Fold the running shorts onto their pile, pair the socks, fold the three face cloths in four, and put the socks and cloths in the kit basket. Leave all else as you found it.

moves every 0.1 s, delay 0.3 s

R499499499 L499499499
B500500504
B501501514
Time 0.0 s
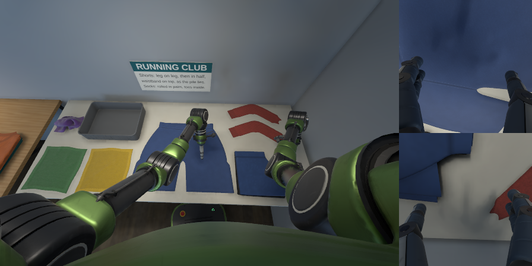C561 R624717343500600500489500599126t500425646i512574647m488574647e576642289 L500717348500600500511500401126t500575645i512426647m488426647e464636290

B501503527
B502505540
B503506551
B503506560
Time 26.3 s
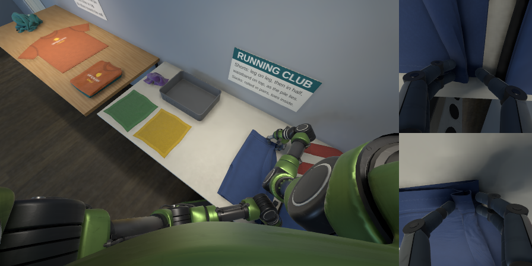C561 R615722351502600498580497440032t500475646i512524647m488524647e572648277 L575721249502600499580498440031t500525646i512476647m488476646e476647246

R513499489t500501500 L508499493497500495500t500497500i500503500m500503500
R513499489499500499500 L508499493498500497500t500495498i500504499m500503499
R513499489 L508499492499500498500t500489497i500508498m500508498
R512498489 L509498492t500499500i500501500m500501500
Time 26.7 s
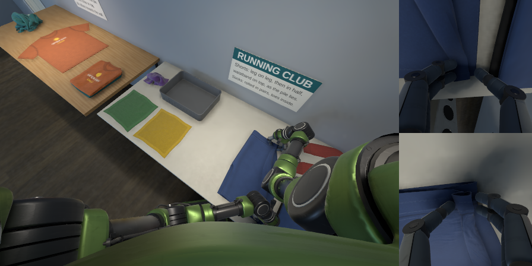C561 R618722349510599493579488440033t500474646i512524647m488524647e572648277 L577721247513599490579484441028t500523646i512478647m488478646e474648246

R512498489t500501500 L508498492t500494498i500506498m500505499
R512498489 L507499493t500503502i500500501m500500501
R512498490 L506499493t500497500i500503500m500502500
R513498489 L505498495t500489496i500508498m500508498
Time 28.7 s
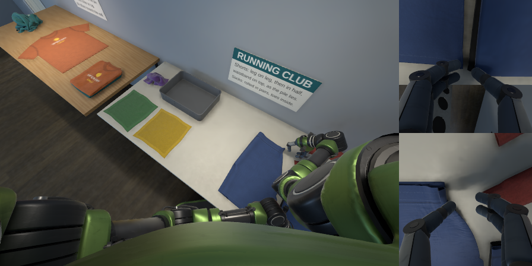C561 R637711335501600499580499440031t500476645i512524647m488524647e581646274 L583711241508599494580490441017t500518646i512484646m488484646e479646245

hold
hold
R499497498 L499498499
R499490499e502491500 L499491499e502490500
R499481499e502481500 L499482499e502481500
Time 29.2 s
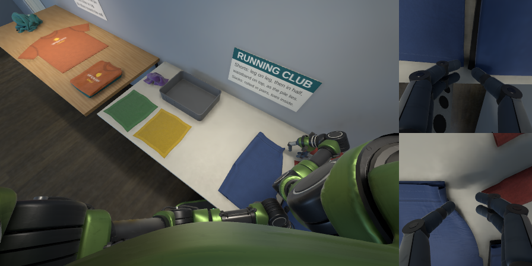C561 R637710335500600500580500440032t500475645i512524647m488524647e581646274 L583710241508600495580491441017t500518646i512484646m488484646e479646244

R500473499e502474501 L499473499e502474500
R499470499e502473500 L499470499e502473500
R499470499e501474500 L499470499e502473500
R499474499e502474500 L499475499e502473500
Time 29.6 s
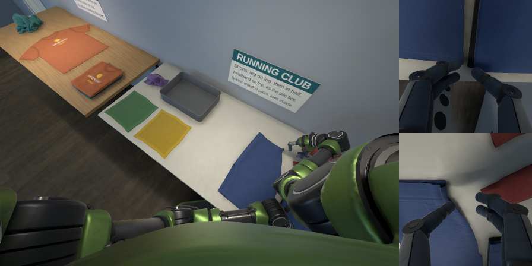C561 R637710334500600500580500440032t500475645i512524647m488524647e581647274 L583710241508600495580491441017t500518646i512484646m488484646e479647244

R499482499e502477501 L499483499e503477500
hold
hold
hold
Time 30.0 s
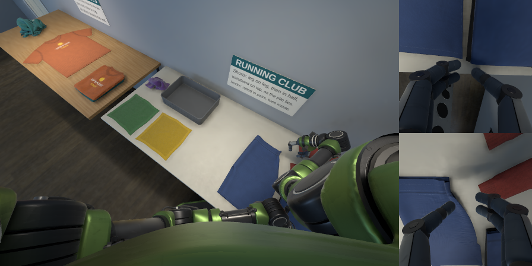C561 R637709335500600500580500440032t500475645i512524647m488524647e581647274 L583709241507600495580491441017t500518646i512484646m488484646e479647244

hold
hold
R500499497501498500500i500501500m500501500 L491499506501504501500i500499500m500499500
R501499496501496500500t500498501i500502500m500502500 L481500515503508502500t500502499i500497500m500497500
R501500494502493500500 L469501527504513503500
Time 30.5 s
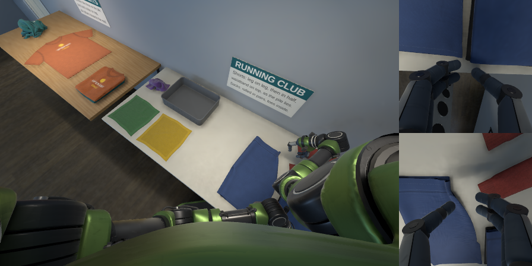C561 R637710334500600499580500440032t500475645i512524647m488524647e581646274 L583710241507600495580491441017t500518646i512484646m488484646e479646244

R501501493502491500500t500497500i500503500m500503500 L461502535504516504500t500504500i500496500m500496500
R500502491502489499500 L457502540504519505500i500496500m500497500
R500502491503488498500t500497500i500503500m500503500 L456503542504520505500t500505500i500495500m500495500
R498502489504487497500 L458503544505520503500
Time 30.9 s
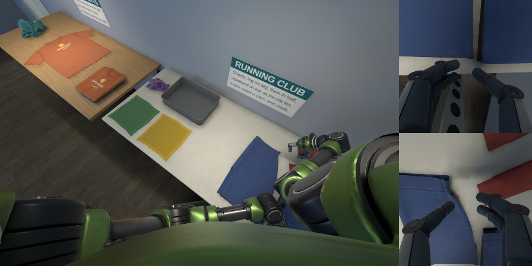C561 R638710333500600501583501445035t500473646i512526647m488526647e581646274 L575711248505600498573495432021t500520645i512482646m488482646e476647246

R497503488505486495500t500496500i500503500m500503500 L460503544505520501500t500504500i500496500m500496500
R495503486506485493500t500497500 L466503542506519497500t500503500i500496500m500496500
R493504486507485491500t500497500i500503500m500503500 L472504539507518493500t500504500i500495500m500495500
R490504486507485490500t500498500 L479505536509517490500
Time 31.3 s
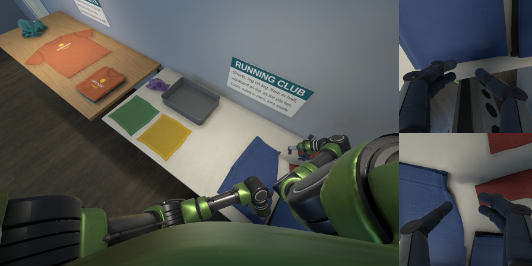C561 R638712330502600505591500458041t500470646i512529647m488529647e581646272 L561712263500600502555502416030t500524645i512477646m488477647e470649249

R488505485506484489500t500497500i500503500m500503500 L484506533510515489500t500504500i500496500m500496500
R487505484506484489500 L488506532512515490500t500503500m500497500
R487505483505484489500t500497500i500503500m500503500 L491506532513515491500t500504500i500496500m500496500
R486505482504483489500 L494505532514516493500
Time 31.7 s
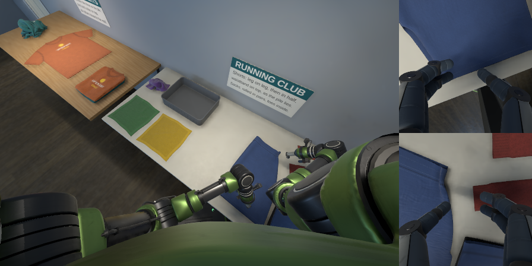C561 R636713326511598515597493476047t500467646i512531647m488531647e575649267 L552713278511599510535505406039t500528645i512472646m488472647e463651250

R485505481503483489500t500497500i500503500m500503500 L496506531514516494500t500504500i500496500m500496500
R483506481502483490500t500498500 L499506531514516496500
R482506481501483490500t500498500i500503500m500503500 L501506530514517498500t500504500i500496500m500496500
R482506480500483490500 L503505530514517500500
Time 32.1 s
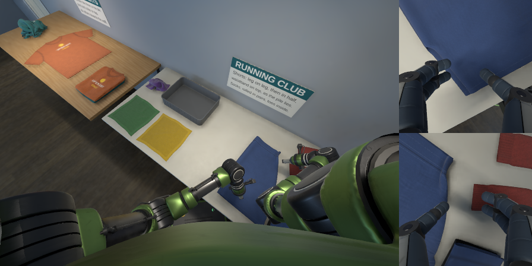C561 R632715321520595523598482492052t500464646i512534647m488534647e566652261 L549715289523595520520515403046t500532645i512469646m488469647e459652251

R482505480499483490500t500498500i500502500m500502500 L504505529513517501500t500503500i500497500m500497500
R481505480499482491500 L506505528513518503500
R481505480498482491500t500498500i500502500m500502500 L507506528512518504500t500503500i500497500m500497500
R480506480498482491500 L509505527511518505500
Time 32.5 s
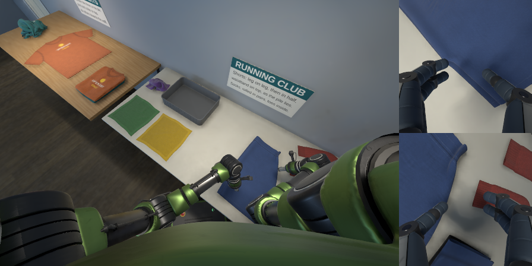C561 R626718314527592530593468515057t500462646i512537647m488537647e556654255 L550718302533589531498533406054t500536645i512465646m488465647e461651253

R480505480497482492500t500498500i500502500m500502500 L510505526510518506500t500502500i500497500
R481505482497483493500 L510504523509517507500m500498500
R484504484497485494500 L510504520508515507500t500501500m500499500
R488503488498489495500 L508502514505511506500
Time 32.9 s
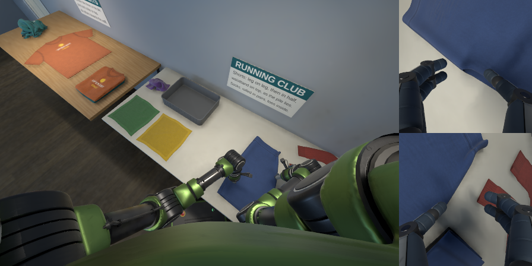C561 R619720307529589535583459536061t500460645i512538647m488538647e546654249 L553720312536586536476545414059t500539645i512462646m488462647e467649258

R491501492498492497500 L505501509503507505500t500501500m500499500
R494500495499495498500 L503500505499504507500
R496500496499497499500 L502500503495503510500
R497500497 L503499503491502514500
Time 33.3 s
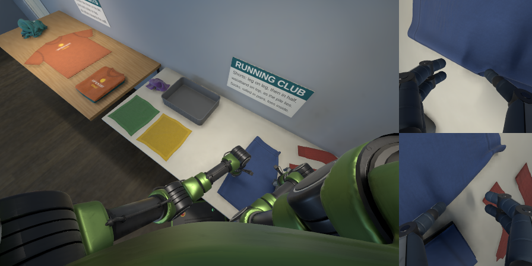C561 R614722302529588537573454551063t500459645i512539647m488539647e539653244 L557722319536586537458550424061t500540645i512461646m488461647e475644264

R498500498500499499500i500501500m500501500 L502499503490502516500
R498500498500499499500 L502498502491501515500
R498500498500498499500 L502499502493501512500
R497500497499498499500 L501499501495502509500t500501500
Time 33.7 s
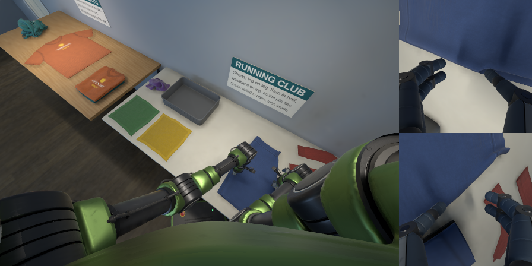C561 R613722301529588537570454555063t500459645i512539647m488539647e538653243 L558722321525592530449539423062t500540645i512461646m488461647e484638270

R496500496499497499500 L500498501498503504500e527463519
R495500495499496499500t500499500 L499498501501504501500i500499500m500499500e509488506
R494500494499495498500 L500501503503505498500
R492500493499494498500 L502501505505507496500
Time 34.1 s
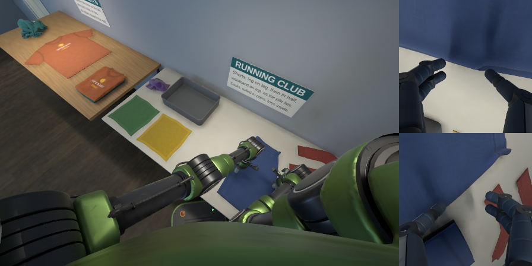C561 R612722301529588537568454557063t500459645i512540647m488540647e536653242 L559722322512597522443525422063t500541645i512461646m488461647e499621280

R492501494499494498500 L503501505506507495500
R494501495499494498500 L502501504505506496500
L501500502504503497500
R498500498
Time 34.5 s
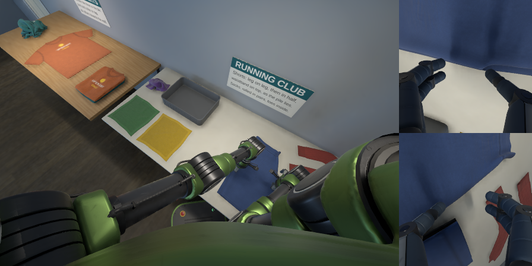C561 R610723299528588538563453561064t500459645i512540647m488540647e535652241 L560723324516596524438529427064t500541645i512460646m488460646e501620281

hold
hold
hold
hold
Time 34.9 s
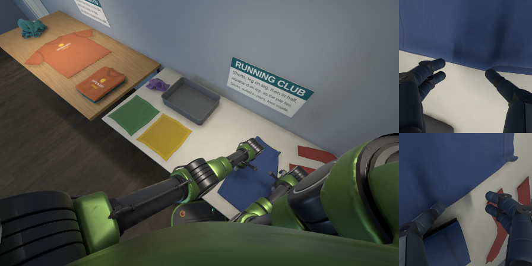C561 R609723298528588538560453565064t500459645i512540647m488540647e534652240 L561723325520594527437534431064t500541645i512460646m488460646e497625278

R498499500 L498499500
R497499501 L496499501 B500499498
R496499502500499500500 L495499501 B499498496
R495499504 L493499502500499500500 B499498495
R494499505500499500500 L492500502500498500500 B499498494
R491499507500498500500 L490499504 B498497493
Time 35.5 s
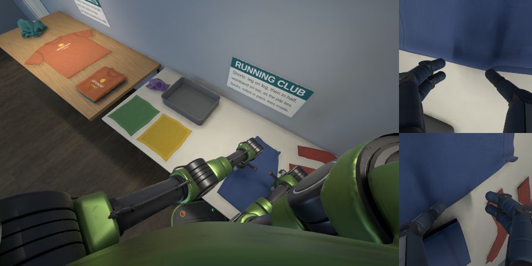C561 R608723298528588538560453565064t500459645i512540647m488540647e534652239 L560723325520594528437534431064t500541645i512460646m488460646e497625278

R489499508 L488499505500498500500 B498497492
R488499509500497500500 L486499505500498500500 B498496490
R487499511 L484499506500497500500 B498496489
R486499512500497500500 L483499507500497500500 B497495488
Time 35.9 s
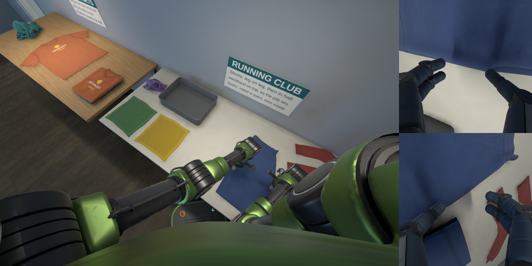C561 R606723300528588538559453566064t500459645i512540647m488540647e534652238 L558723326520594528438534429064t500541645i512460646m488460646e494628278

R485499513500497500500 L481500507500497500500 B497495487
R483499514501496500500 L480499508500497500500 B497494486
R481499515501496500500 L478499508500496500500 B497494485
R479499516500496500500 L477499509500496500500 B497494483
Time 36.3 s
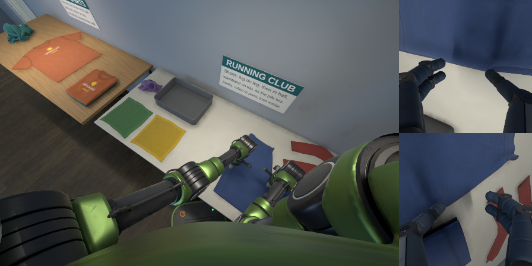C561 R602723304526588539557453568064t500459645i512540647m488540647e535652237 L553723329519594528440534427064t500541645i512460646m488460646e489631277

R478499517500496500500 L474500509500495500500 B496494482
R477499517500495500500 L473499509501495500500 B496493482
R476499517501495501500 L472499509501495500500 B496492481
R474499518501495501500 L471499509500495500500 B496492480
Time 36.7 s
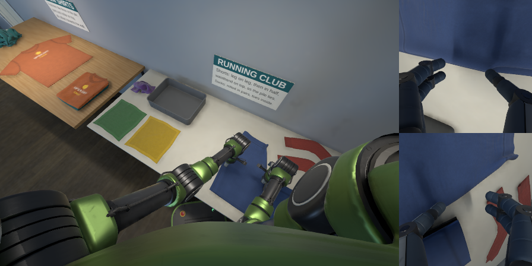C561 R596723310525588540554453570064t500459645i512540647m488540647e537651235 L545723332518594529443534425064t500541645i512460646m488460646e484635276

R473500519500495500500 L470499510500495500500 B495492479
R472500519500494500500 L468500509500495500500 B495492479
R470499518500494500500 L467500509501495500500 B495492478
R469499518501494501500 L466500508501495500500 B495491477
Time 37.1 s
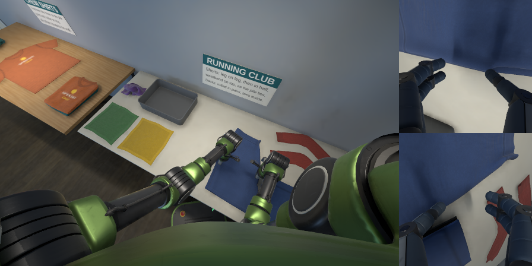C561 R588723317522588542550453573064t500459645i512540647m488540647e540652233 L536723336516594530448534422064t500541645i512460646m488460646e477639275

R468499519501494501500 L465499508500494500500 B495491477
R468499519500494500500 L465499508500494500500 B495491477
R467499519500494500500 L464500507500494500500 B495491476
R465499517500494500500 L463499507500494500500 B495491476
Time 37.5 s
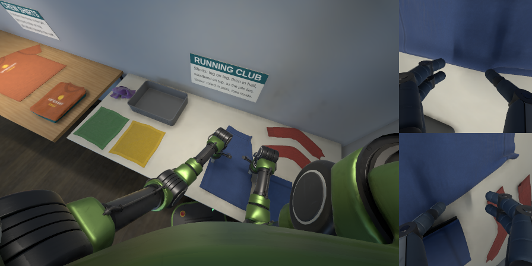C561 R577723324519588543545453576064t500459645i512540647m488540647e544652234 L524723340514594531453534419064t500541645i512460646m488460646e470643273

R465500517500494501500 L463499506500494500500 B495491476
R464499517500494501500 L462499505500494500500 B495490475
R464499516500494501500 L462500504500494501500 B495490475
R464499516500494500500 L462500504500494501500 B494490475
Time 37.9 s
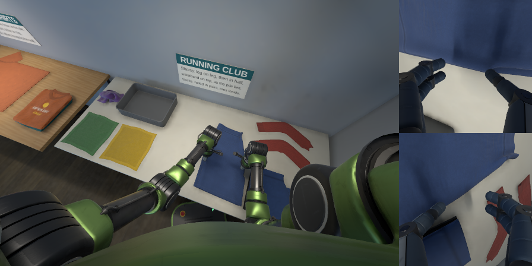C561 R566723331516588544539453579064t500459645i512540647m488540647e548653236 L512723343512594532459534415064t500541645i512460646m488460646e463646271

R464499515501493500500 L463499504500494500500 B494491476
R463499514501493500500 L462499503501493500500 B495491476
R463499513500494501500 L462499502501493500500 B495491476
R463499513500494501500 L462500501500494500500 B495490475
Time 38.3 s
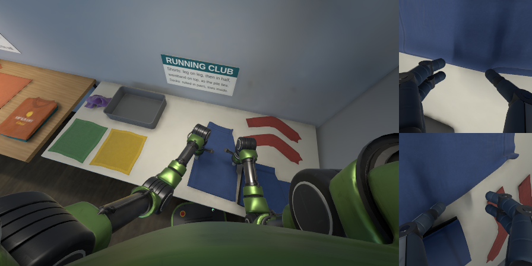C561 R553723337513588545533454582064t500459645i512540647m488540647e551653241 L498723345509594532466534412064t500541645i512460646m488460646e457648268

R464499512500494500500 L463500501500494501500 B495491476
R465499511500494500500 L464499500500494501500 B495491477
R465500510500494500500 L465499499500494501500 B495491477
R465499509500494501500 L465499498500495500500 B495491478
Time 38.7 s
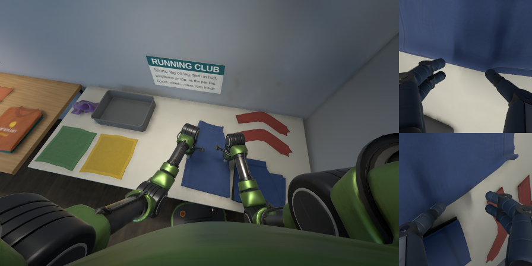C561 R542723342510588546528453584064t500459645i512540647m488540647e552654247 L487723346507594533472534410064t500541645i512460646m488460646e453650265

R466500508500494501500 L467500498500495500500 B495492478
R467499507500495501500 L467500497500495500500 B495492479
R468499506500495500500 L468499497501495500500 B496492480
R469499506500495500500 L470499497501495500500 B496492481
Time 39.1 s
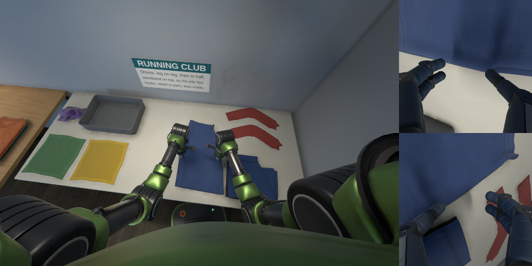C561 R529723347507588547521453586064t500459645i512540647m488540647e551654253 L474723347504594534478534408064t500541645i512460646m488460646e449651262

R470499506500495500500 L471500496500495500500 B496493481
R472499505500495500500 L473499497500495501500 B496493482
R473499504500496500500 L474499496500496501500 B497494483
R475499503500496500500 L476500495500496501500 B497494484
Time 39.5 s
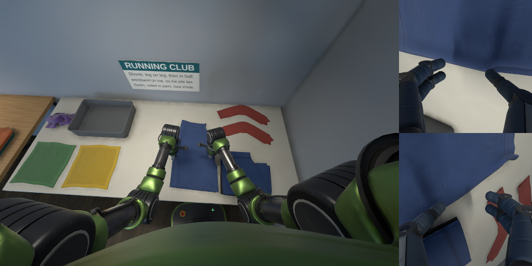C561 R516723350503588547515453587064t500459645i512540647m488540647e548654259 L461723346503594534485534407064t500541645i512460646m488460646e445652259

R476500503500496501500 L477500495500496500500 B497494485
R478499502500496501500 L479500496500496500500 B497494486
R480499502500497500500 L481499496500497500500 B497495488
R482499501500497500500 L483499496500497500500 B497496489
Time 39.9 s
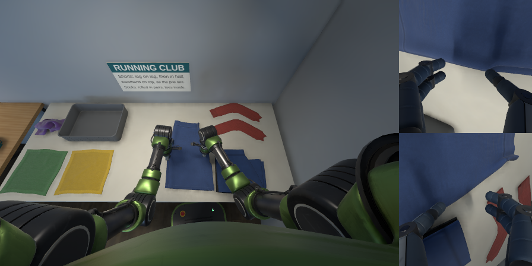C561 R506723352501588547510453588064t500459645i512540647m488540647e545653264 L451723345500594534490534407064t500541645i512460646m488460646e443652257

R483499501 L484499496500497500500 B498496490
R485500500500498500500 L486499496 B498497490
R487499501500498500500 L488500497500498500500 B498497492
R490500500500498500500 L490500497 B499498494
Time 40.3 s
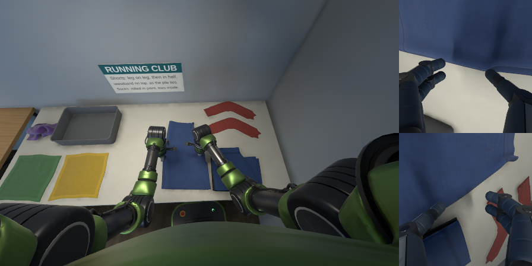C561 R498723353498588547507453588064t500459645i512540647m488540647e542652268 L444723344499594534494534406064t500541645i512460646m488460646e442653256

R492499500 L492499497 B499498495
R493499500500499501500 L494499498500499501500 B499498496
R495499500 L496499498 B499499497
R498499499500499500500 L498499498
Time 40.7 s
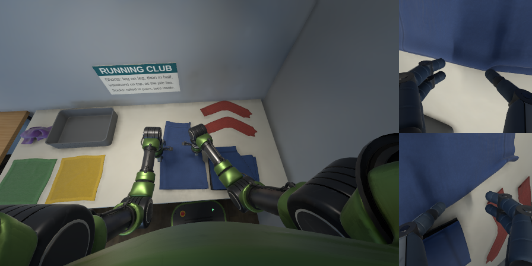C561 R494723353498588547505453588064t500459645i512540647m488540647e540651270 L440723343499594534496534406064t500541645i512460646m488460646e442653255

hold
hold
hold
hold
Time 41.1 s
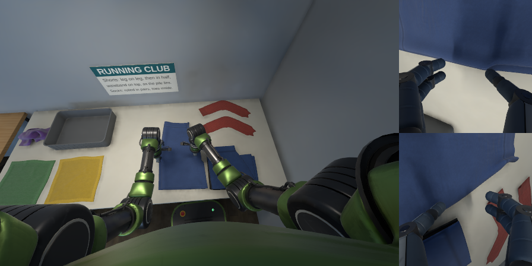C561 R492723354496588547504453588064t500459645i512540647m488540647e539651271 L438723342497594534497534406064t500541645i512460646m488460646e441653254

hold
R501500497497500500500 L501500500498500500500
R500502495493500499500 L501501502495500500500
R500504494488499499500 L502504504492499499500
R500506493485499499500 L502506505490499499500
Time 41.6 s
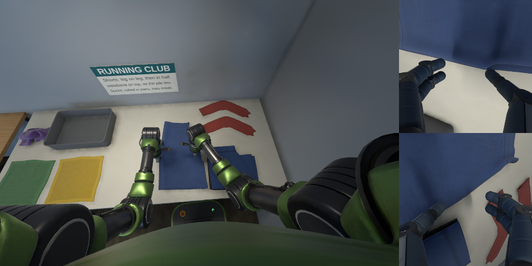C561 R492723354497588547503454588064t500459645i512540647m488540647e539651271 L438723342497594534497534406064t500541645i512460646m488460646e441653254

R500508492483499499500 L503509505489499499500
R499510491482500498500 L503510506488499499500
R500513491482500498500 L503513505488499499500
R500515491482499498500 L503515505488500499500
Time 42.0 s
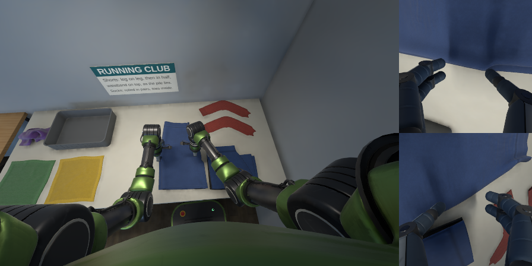C561 R492724352497593536502465593064t500459645i512540647m488540647e537650276 L438724344498597526498526403064t500541645i512460646m488460646e441652261

R500518492485499499500 L503518504489500499500
R500519493488500499500 L503519504491500499500
R500519495491500500500 L502519502493500499500
R501517496494500500500 L501517501495500499500
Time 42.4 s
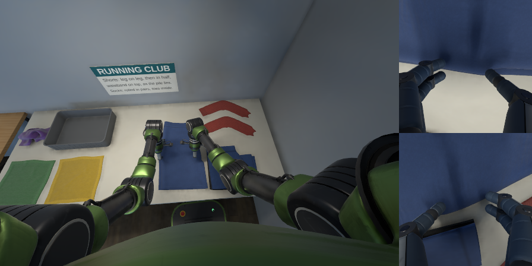C561 R491729349499599517501483599064t500459645i512540647m488540647e532645286 L439728345498599513499513401064t500541645i512460646m488460646e441648273

R501513497497500500500 L501513499
R501509498 L501509499
R501505498 L501505498
L500502498
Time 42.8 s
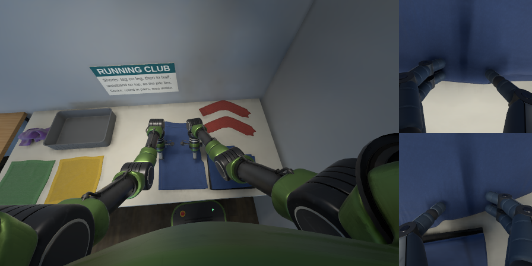C561 R491736346500600501501499600064t500459645i512540647m488540647e528639295 L440736346500600501499501400064t500541645i512460646m488460646e441642285

Ri500501500
hold
Li500500501
Rt500501500i500499500 Lt500499500
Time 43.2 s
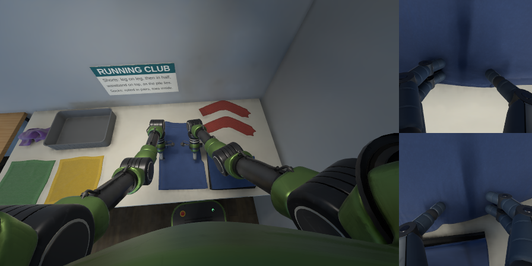C561 R491739346500600501501499600064t500459645i512540647m488540647e526637299 L440739346500600501499501400064t500541645i512460646m488460646e441640288

Rt500507500i500495500m500495500 Lt500494500i500505500m500505500
Rt500513498i500490499m500490499 Lt500488498i500509499m500509499
R501501499t500517497i500487498m500487498 L500502499t500485498i500512499m500512499
Rt500514498i500488499m500488499 Lt500487498i500511499m500511499
Rt500508499
